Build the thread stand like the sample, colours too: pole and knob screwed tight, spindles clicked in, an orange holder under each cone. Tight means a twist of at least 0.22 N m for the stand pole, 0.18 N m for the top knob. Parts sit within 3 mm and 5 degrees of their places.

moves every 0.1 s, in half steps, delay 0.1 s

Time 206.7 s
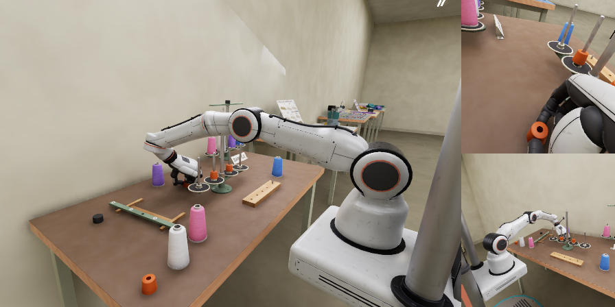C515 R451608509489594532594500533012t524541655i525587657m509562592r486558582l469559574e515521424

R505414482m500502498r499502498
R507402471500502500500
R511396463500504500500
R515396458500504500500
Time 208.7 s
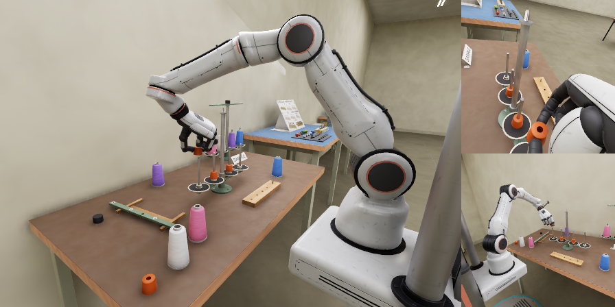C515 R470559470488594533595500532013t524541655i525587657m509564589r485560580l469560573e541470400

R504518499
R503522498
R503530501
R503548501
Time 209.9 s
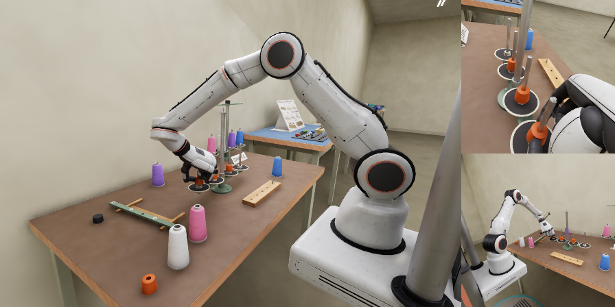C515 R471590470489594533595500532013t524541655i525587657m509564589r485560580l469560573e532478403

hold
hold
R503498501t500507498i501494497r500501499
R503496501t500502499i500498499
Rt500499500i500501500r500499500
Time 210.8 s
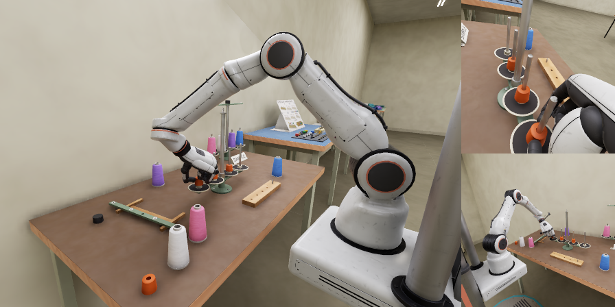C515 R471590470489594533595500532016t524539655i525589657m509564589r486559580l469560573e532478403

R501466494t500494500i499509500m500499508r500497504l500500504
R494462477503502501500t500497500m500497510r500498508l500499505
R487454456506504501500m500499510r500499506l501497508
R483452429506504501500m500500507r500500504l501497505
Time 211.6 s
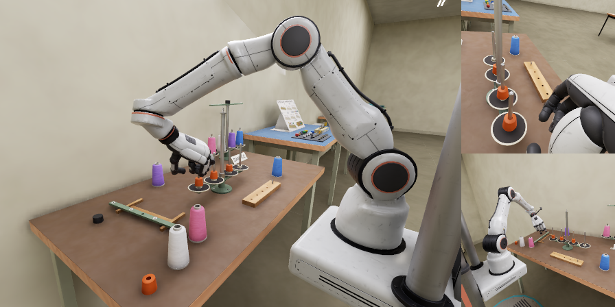C515 R466573444489592538596500529025t524534655i524599657m509562605r486557591l470556583e535472391

R492494394503498501500l500500501
R493498395503498501500
R495502394503496501500r500500501
R496508396501496502500
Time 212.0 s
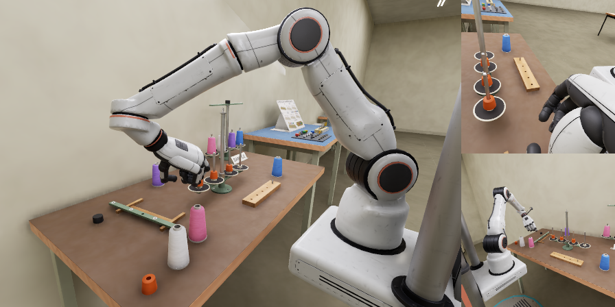C515 R464572421487590541595499531025t524534655i524599657m509562605r486557593l469556584e535472381

R498512395501494502500
R498516395501494502500
R498518395500494500500
R497520397500492500500
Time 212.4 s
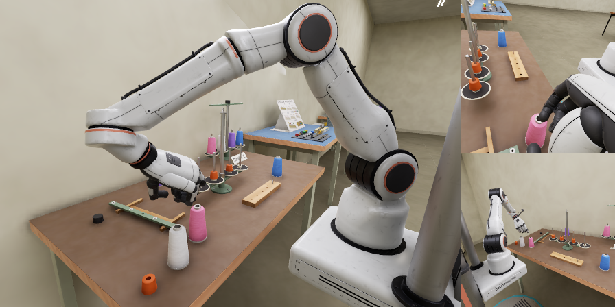C515 R462575398485589542594499535025t524534655i524599657m509562605r486557594l469556584e533474372

R497524397501490502500
R498526399501490502500
R498530399501490502500
R496538403501488502500
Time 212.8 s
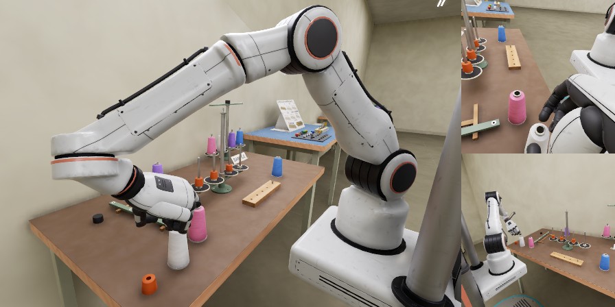C515 R462580378482588543591499540025t524534655i524599657m509562605r486557594l469556584e532477363

R497546407500486500500
R496558420498484501500
R497566436499482503500
R500560461499484503500
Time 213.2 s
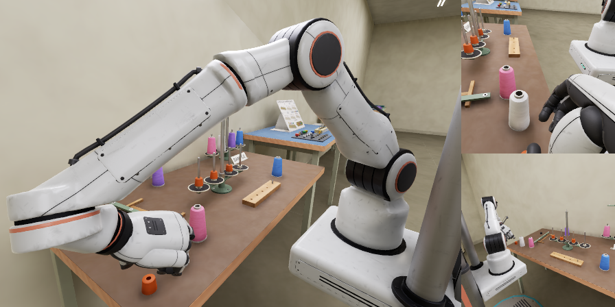C515 R460592359477587543587499550025t524534655i524599657m509562605r486557594l469556584e528485352

R500546483498490501500
R501524497498494501500
R501508502
hold
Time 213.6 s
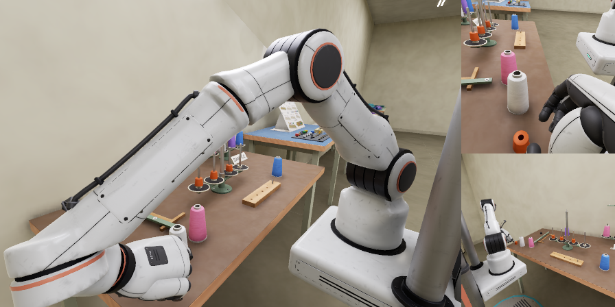C515 R460600355473587542583499556025t524534655i524599657m509562605r486557594l469556584e527489347

hold
hold
hold
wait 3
R490508514
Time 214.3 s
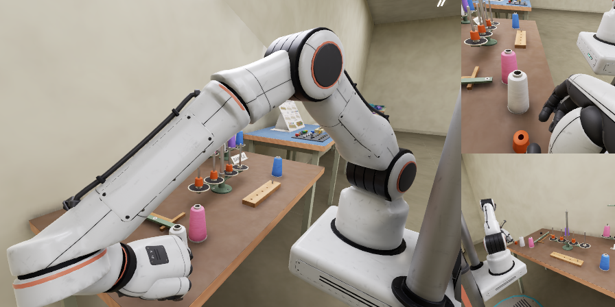C515 R460600355473587541583499556025t524534655i524599657m509562605r486557594l469556584e527489348

R480518528
R477532533
R479538526
R489538515
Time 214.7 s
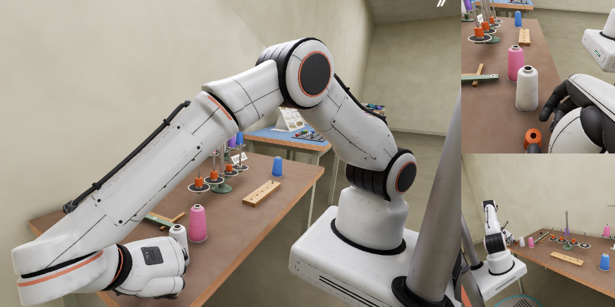C515 R456605360473587541583499555025t524534655i524599657m509562605r486557594l469556584e524492349

R499530506
R503516501
hold
R503498501
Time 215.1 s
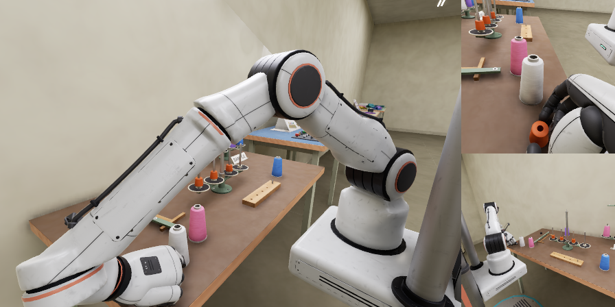C515 R455611361473587542583499556025t524534655i524599657m509562605r486557594l469556584e521496349

hold
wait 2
Rt500506500i500494500
R502498499
Ri500494500
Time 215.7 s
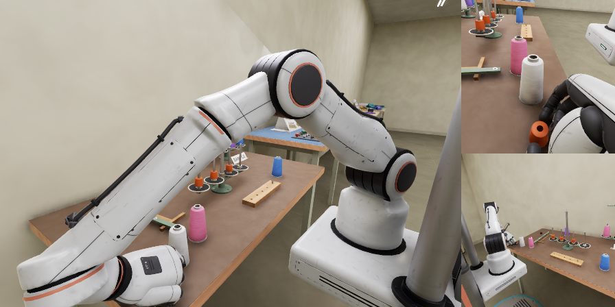C515 R455611361473587541583499556020t524537655i524595657m509562605r486557594l469556584e521496349

Rt500502500i501494500
Ri501494500
Rt500502500i501494500
Rt500500499i500498499
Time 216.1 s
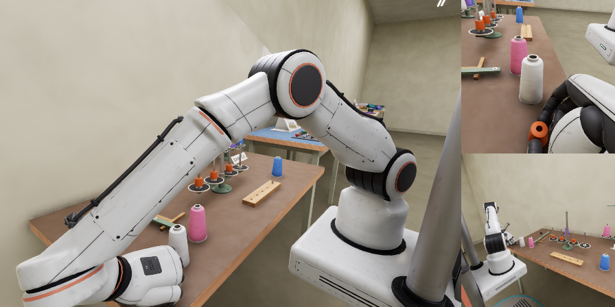C515 R455611361473587541583499556014t524540655i525589657m509562605r486557594l469556584e521496349

Rt501503498i501496497m500500498r500501497l501500498
Rt501507497i501493496m500499495r500500496l501501496
Rt501508497i501493496r500500496
Rt501510498i501491497m500500495r500500496l501501496
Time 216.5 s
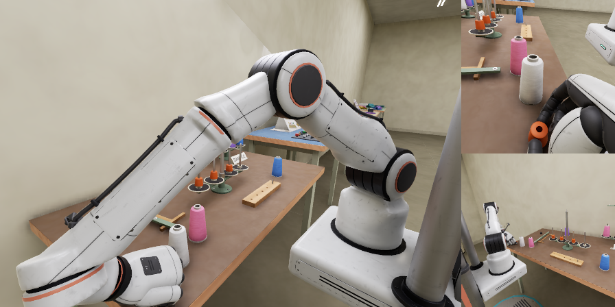C515 R455611361473587541583499556012t524541654i525587656m509561601r486557590l470556581e521496349

Rm500500495r500500496l501501497
Rt501509497m500500496r500501496l500501497
Rm500500496r500501496l500501497
R503494501m500500496r500501496l500501497
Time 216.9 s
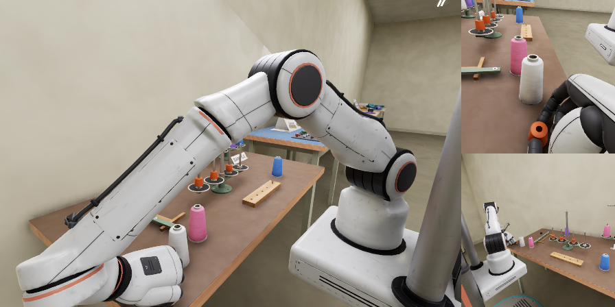C515 R455611361473587541583499556012t524541655i525588657m509561596r486557586l470557578e521496349

R503480501m500500496r499501496l500501497
R502460503m500501497r499501497l500501497
R505434511501498502500
R508414519m500502498r500502498
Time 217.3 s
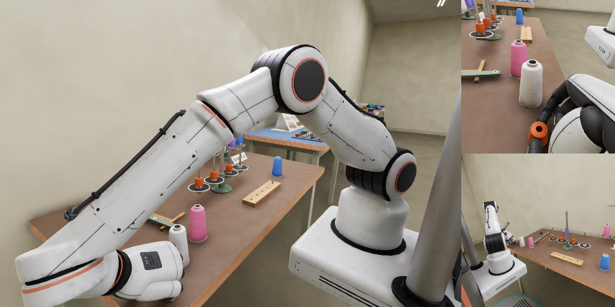C515 R455605362473587541583499556012t524541655i525588657m509562591r486559581l469559573e525490350

R514406534500498500500
R519408552502498499500
R526416569502498499500
R530426579502498499500
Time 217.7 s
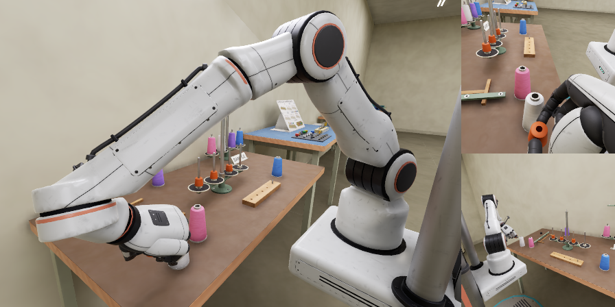C515 R457588368471587540581500558013t524541655i525588657m509564589r486560580l469559573e532480356

R535438585502496499500
R537446593503496501500
R537456596503498501500
R539460599503498498500
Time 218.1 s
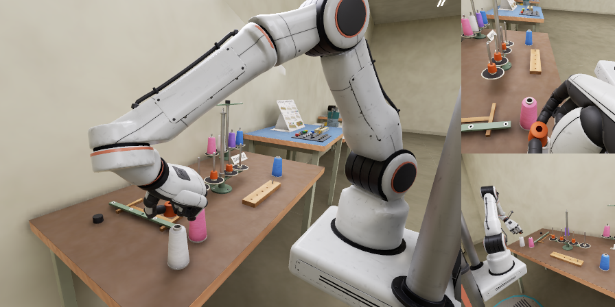C515 R464574387470587539579501561013t524541655i525588657m509564589r486560580l469559573e544467367

R540464601503496498500
R540470601
R542472603503498501500
R541474605503496501500
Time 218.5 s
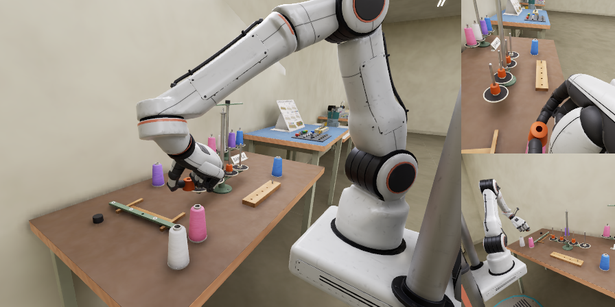C515 R472566408469587538577500563013t524541655i525588657m509564589r486560580l469559573e557459376

R543476604
R542478603502498499500
R542478603503496498500
R543478604504496499500
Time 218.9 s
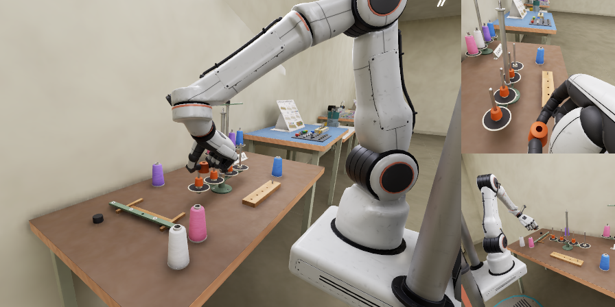C515 R481561431467587536575501566013t524541655i525588657m509564589r486560580l469559573e569455382

R543478604503498501500
R543478604503498501500
R543478604503496501500
R541478605503496501500
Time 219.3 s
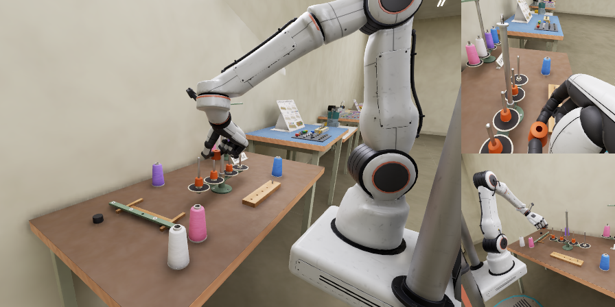C515 R490556456466587535572500569013t524541655i525588657m509564589r486560580l469559573e580453385

R540480604503496498500
R538478605503496498500
R538478605503496501500
R537480606503496501500
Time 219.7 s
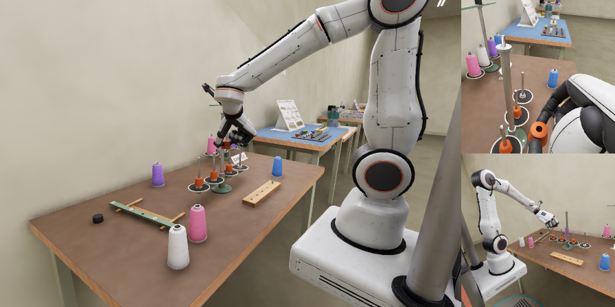C515 R498552476465587534570500572013t524541655i525588657m509564589r486560580l469559573e583453385

R535482607504494499500
R535484607504494499500
R533486608503492501500
R532490609503492501500
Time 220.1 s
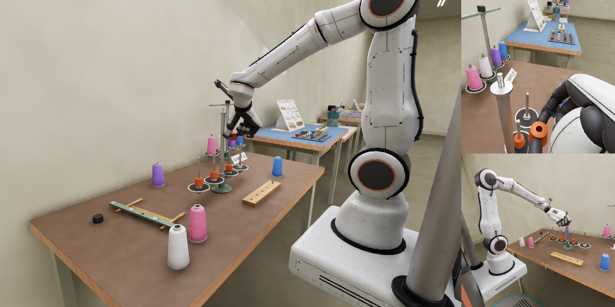C515 R505549499463587532566500575013t524541655i525588657m509564589r486560580l469559573e582453389

R530496610503490501500
R526504608503488501500
R525516607504488499500
R523528593504488499500
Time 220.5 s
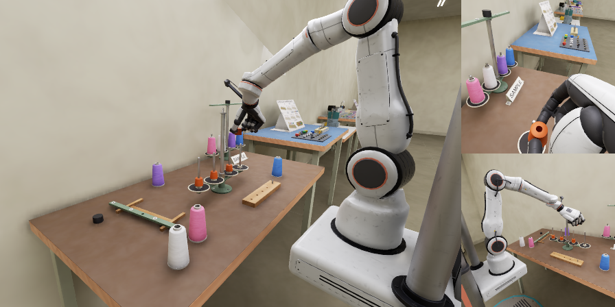C515 R511549525460587527558501582013t524541655i525588657m509564589r486560580l469559573e576456402

R515536565503490501500
R508536533503492501500
R504522512
hold
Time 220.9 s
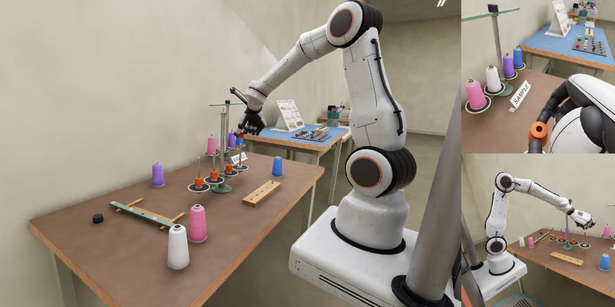C515 R513557537458588524551500586013t524541655i525588657m509564589r486560580l469559573e574459410

hold
R502498499
R502500499
R503508498
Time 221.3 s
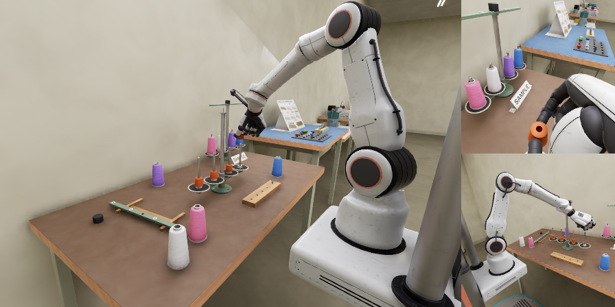C515 R513557537458587525551499586013t524541655i525588657m509564589r486560580l469559573e574459410

R507514495
R507518495
R504518495
R503518498
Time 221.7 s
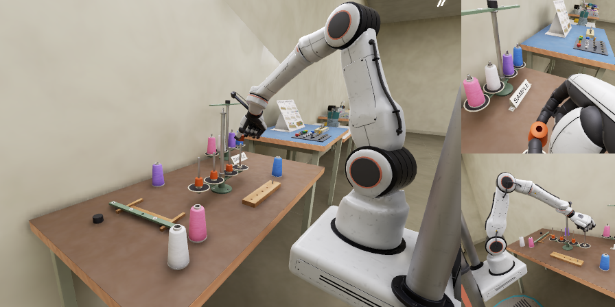C515 R514561537458587525551499586013t524541655i525588657m509564589r486560580l469559573e574459411

R502518499
R502522499
R502530499
R502552499
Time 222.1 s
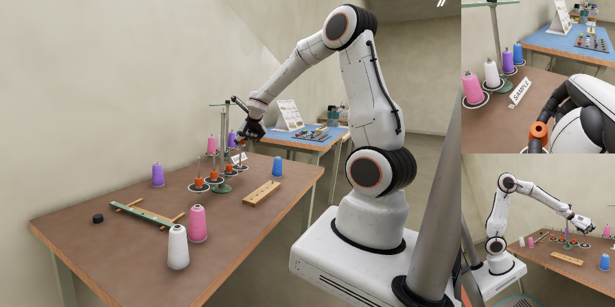C515 R514564537458587526551499586013t525541654i525587657m509564589r486560580l469559573e573460412

R502564499
R502570499
R502572499
R502568499
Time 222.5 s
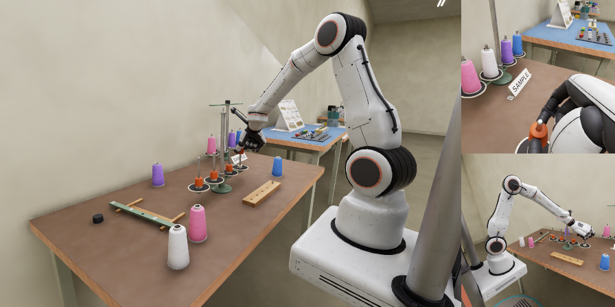C515 R514580537458587525551500586013t525541654i525587657m509564589r486560580l469559573e569464420

R502560499
R502538499
R502518499
R502506499
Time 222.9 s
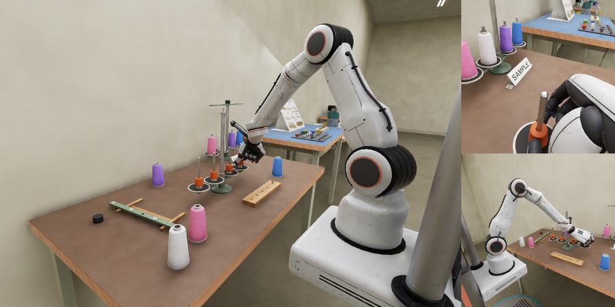C515 R514591537458587525551500586013t525541654i525587657m509564589r486560580l469559573e566467425

hold
hold
R502498499t500507498i501493497
R502496499t500502499i500497499
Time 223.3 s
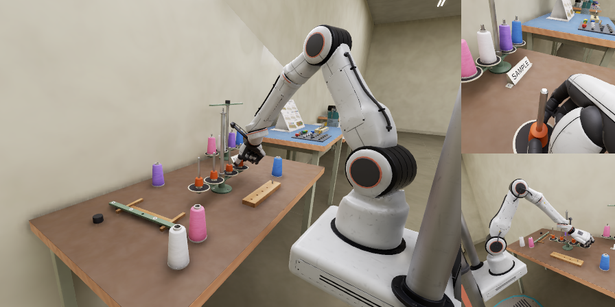C515 R514592537458587526551499586013t525541654i525587657m509564589r486560580l469559573e566468425

Rt500499500i500501500
R502496499t500498500
R501486497t500498500i500502500
R501476497t500498500i500503500
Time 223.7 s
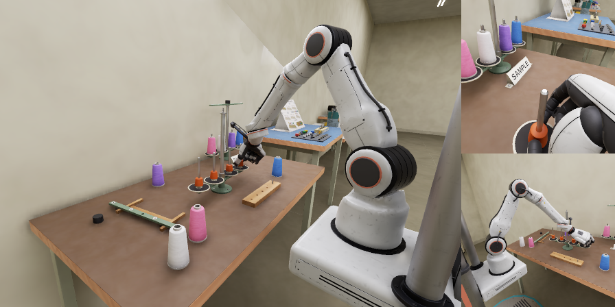C515 R515592537458587525551500586016t524539655i525589657m509564589r486560580l469559573e566468425

R501470497t500495500i499507500m500499502r500499502l500499502
R502472496t499494500i499509499m500499508r500496504l500499504
R509470484498494497500t499497500m500497510r500498508l500498504
R516468470497492495500m500499510r500499506l502496505
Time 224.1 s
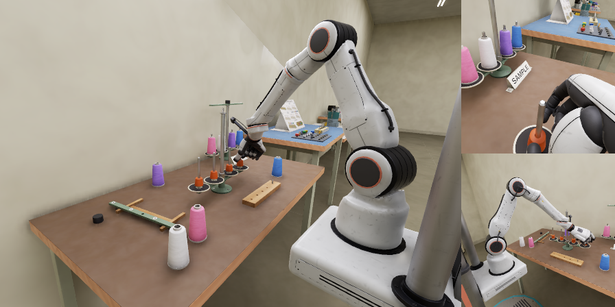C515 R515586536458587525551499586025t524534654i524597657m509562595r486557583l469558575e567465422

R522464451497494495500t500501500m499500507r500500504l501497505
R522462436497496495500m499501505r500500503l501499504
R516470443t500501500r500500503
R509482457496500498500r500500503l501500503
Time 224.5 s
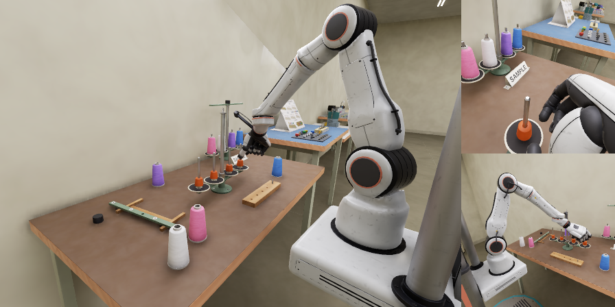C515 R519577524461589522547499588025t524534654i524599656m508562604r486557590l470555581e574458409

R506492477m500500501r500500503
Rr500500503l500500502
Rl500501501
hold
